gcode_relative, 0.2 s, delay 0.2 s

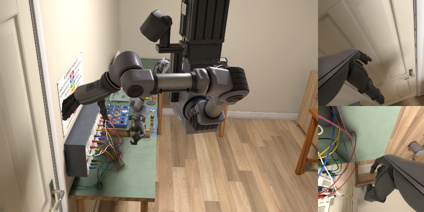R 259 -331 1035, 71 70 0, -38 38 -84, 17, tips 15 24 108, 23 68 109, 5 44 74, -11 40 66, -27 37 60. L 503 367 1621, 13 -18 -98, -98 15 -16, 96, tips 15 12 123, 26 -105 124, 5 -106 125, -16 -106 122, -40 -102 103. Base. Camera 502 1241 2103, -23 -86 -47, -97 24 4

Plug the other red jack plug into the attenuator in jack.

M2
